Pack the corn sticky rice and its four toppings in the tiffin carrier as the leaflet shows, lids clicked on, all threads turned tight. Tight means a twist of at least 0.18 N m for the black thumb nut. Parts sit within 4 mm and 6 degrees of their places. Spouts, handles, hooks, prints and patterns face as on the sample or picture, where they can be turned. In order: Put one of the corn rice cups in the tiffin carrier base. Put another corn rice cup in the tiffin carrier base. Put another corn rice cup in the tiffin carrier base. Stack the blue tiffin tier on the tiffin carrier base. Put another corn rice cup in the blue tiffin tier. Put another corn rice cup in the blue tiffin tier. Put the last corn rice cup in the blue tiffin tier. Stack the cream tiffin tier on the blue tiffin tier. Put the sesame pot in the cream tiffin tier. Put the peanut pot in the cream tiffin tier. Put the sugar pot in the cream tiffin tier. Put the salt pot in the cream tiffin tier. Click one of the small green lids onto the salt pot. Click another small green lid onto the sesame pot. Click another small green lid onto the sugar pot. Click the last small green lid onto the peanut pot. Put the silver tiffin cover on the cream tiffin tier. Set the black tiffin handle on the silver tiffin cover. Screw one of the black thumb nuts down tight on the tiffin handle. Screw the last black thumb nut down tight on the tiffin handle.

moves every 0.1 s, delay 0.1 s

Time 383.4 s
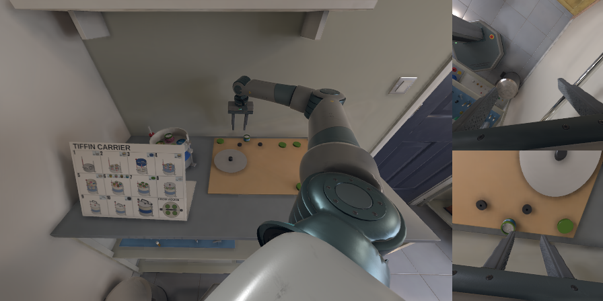C542 R521626439501598519400500504054e584558371 L374571158500600500429500430128e425521092 E455541

R529514508
R516507504
hold
hold
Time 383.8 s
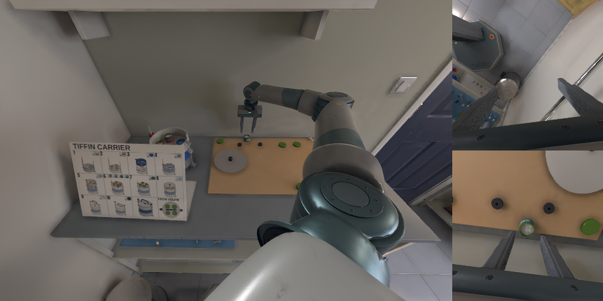C542 R532632443501598519400500504054e589559368 L374571158500600500429500430128e425521092 E455541

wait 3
R500499499
R499499498
hold
hold
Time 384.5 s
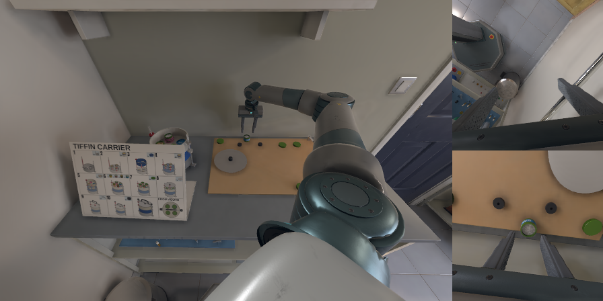C542 R532633443501598519400500504054e589559368 L374571158500600500429500430128e425521092 E455541

hold
R500505499
R500512500
R501522500
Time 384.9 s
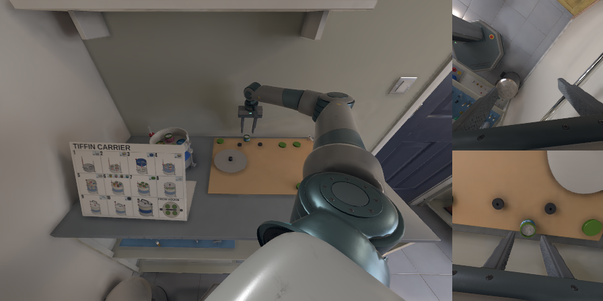C542 R532634443501598519400500504054e589559368 L374571158500600500429500430128e425521092 E455541

R501529500
R501528499
R501521499
R500511499
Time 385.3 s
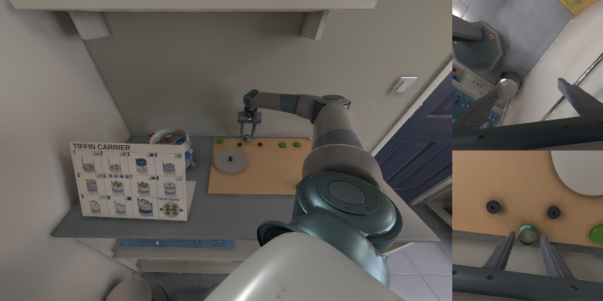C542 R532643443501598519400501504054e588562368 L374571158500600500429500430128e425521092 E455541

hold
hold
hold
R500499499500500501483
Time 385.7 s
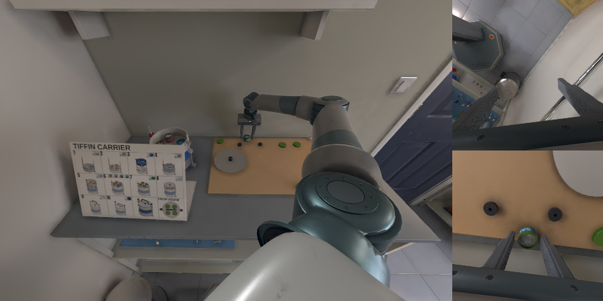C542 R532645443501598519400500504054e588562368 L374571158500600500429500430128e425521092 E455541

hold
hold
R501499499
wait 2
R501493499500500500497
R500485499500501500500
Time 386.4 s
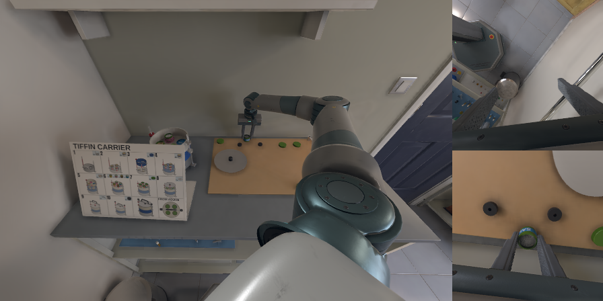C542 R532645443500598519400500504039e588562368 L374571158500600500429500430128e425521092 E455541

R494471497500502500500
R486461493500503500500e495488504
R472456487500505500500
R459456481500507500500
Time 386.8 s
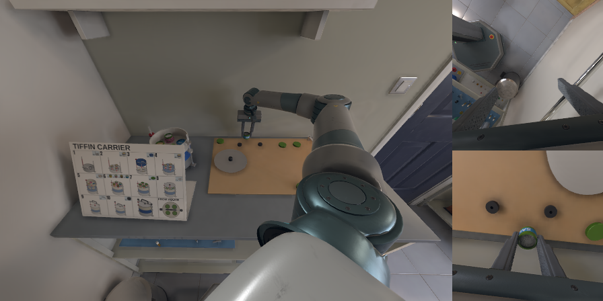C542 R531638442501598519400500506039e588561368 L374571158500600500429500430128e425521092 E455541

R450459477499509500500
R447460476499510500500
R447461476499510500500
R447461476500510500500
